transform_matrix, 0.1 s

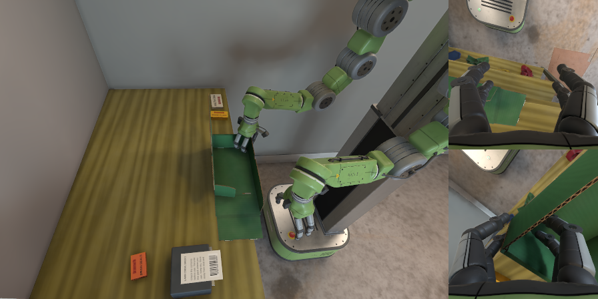R 461 -112 811, 1 -1 -100, 69 72 0, 39, tips 19 -29 146, 18 26 145, -18 29 146, -18 -27 146. L 376 257 867, -14 0 -99, -20 98 3, 113, tips 18 65 147, 18 -64 147, -18 -64 147, -18 64 147. Base. Camera 679 528 1546, -13 -64 -76, -99 12 7
right matrix: -0.721 0.693 0.006 0.461 0.693 0.721 -0.005 -0.112 -0.008 0.000 -1.000 0.811; gripper: 0.039; thumb: 0.019 -0.029 0.146; index: 0.018 0.026 0.145; middle: -0.018 0.029 0.146; ring: -0.018 -0.027 0.146
left matrix: -0.970 -0.201 -0.139 0.376 -0.203 0.979 -0.003 0.257 0.137 0.025 -0.990 0.867; gripper: 0.113; thumb: 0.018 0.065 0.147; index: 0.018 -0.064 0.147; middle: -0.018 -0.064 0.147; ring: -0.018 0.064 0.147
base: 0.000 0.000 0.000

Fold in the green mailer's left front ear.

right matrix: -0.721 0.693 0.007 0.461 0.693 0.721 -0.005 -0.112 -0.009 0.001 -1.000 0.811; gripper: 0.043; thumb: 0.019 -0.030 0.146; index: 0.018 0.030 0.147; middle: -0.018 0.031 0.146; ring: -0.018 -0.030 0.146
left matrix: -0.970 -0.201 -0.139 0.376 -0.203 0.979 -0.003 0.257 0.137 0.026 -0.990 0.867; gripper: 0.126; thumb: 0.018 0.074 0.147; index: 0.018 -0.074 0.147; middle: -0.018 -0.074 0.147; ring: -0.018 0.074 0.147
